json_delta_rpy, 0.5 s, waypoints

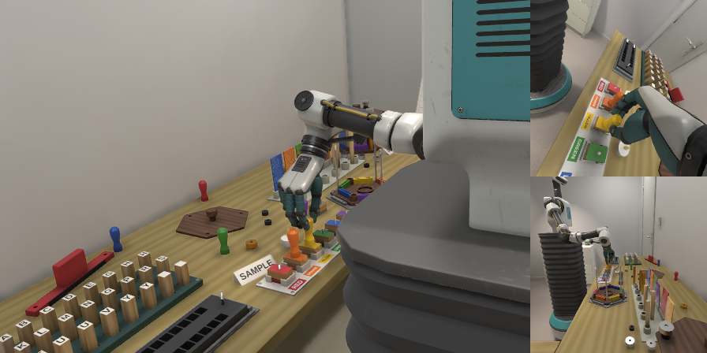R 461 -346 87, -1 -1 -100, 15 99 -1, 18, tips 14 28 125, 24 62 126, 6 61 126, -10 40 66, -21 39 60. Base. Camera -100 548 546, 56 -76 -32, -82 -56 -10

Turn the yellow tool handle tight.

{"arm": {"position": {"x": -0.5, "y": -0.3, "z": -4.4}, "rotation": {"roll": 0.2, "pitch": -0.3, "yaw": -45.2}, "grip": 0.00, "thumb": {"thumb_x": 3.7, "thumb_y": 29.4, "thumb_z": -10.2}, "index": {"index_x": -2.0, "index_y": -13.8, "index_z": -5.1}, "middle": {"middle_x": -1.0, "middle_y": -10.7, "middle_z": -5.7}, "ring": {"ring_x": 0.0, "ring_y": 0.0, "ring_z": -4.7}, "little": {"little_x": 1.0, "little_y": 1.6, "little_z": -4.7}}, "base": {"forward": 0.0, "left": 0.1, "turn_left": 0.0}}
